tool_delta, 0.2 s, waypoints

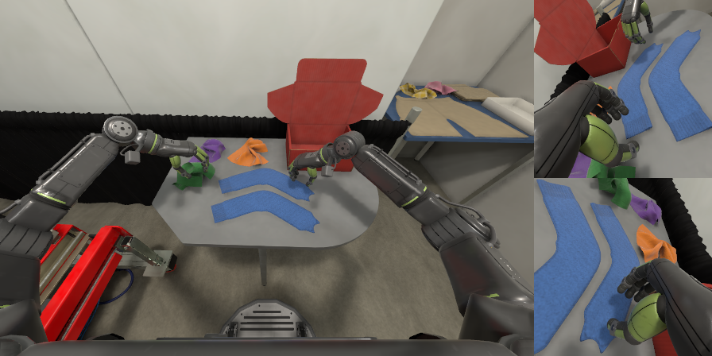R 126 495 433, 0 100 0, -85 0 53, 40, tips 15 20 124, 21 74 126, 4 74 125, -12 75 122, -28 77 109. L -237 432 416, 18 98 -1, -89 15 -44, 40, tips 15 -19 124, 21 -74 126, 4 -75 126, -12 -75 122, -28 -77 109. Base. Head 0 48. Camera 1361, 0 74 67, 100 0 0

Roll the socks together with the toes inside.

R500500500500500500501t501500500i500500500m500500500r500500500 L499480488493497506501t500500500i500500500r500500500 B500500500
